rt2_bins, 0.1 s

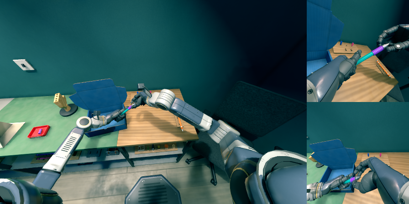R 500 75 1037, -2 73 -68, 99 -7 -10, 19, tips 15 30 124, 24 63 125, 6 64 125, -10 41 63, -21 40 57. L 478 120 919, -19 -85 -49, -98 18 7, 0, tips 64 -96 79, 23 -46 56, 6 -43 52, -13 -41 46, -28 -38 48. Base. Head -5 48. Camera 112 -6 1482, 67 -6 -74, -9 -100 0

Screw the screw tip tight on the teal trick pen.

0 128 128 128 128 102 152 206 128 128 128 128 128 128 128 128 128 128 128 128 128 128 129 128 128 128 128 128 128 255 128 128 128 128 128 128 128 128 128 128 128 128 128 128 128 128 128 128 128 128
